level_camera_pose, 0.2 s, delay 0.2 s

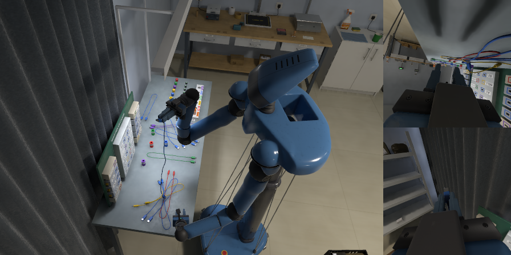R -98 943 993, -64 5 -76, -76 -3 64, 15. L 5 1615 863, -4 50 86, -100 0 -5, 32. Base. Camera 1686, 3 71 70, 100 -5 0
R476736498436505424424497564015 L501904466496550586400500495032 B500500500

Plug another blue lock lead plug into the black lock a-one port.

R463729503410500455456509589000
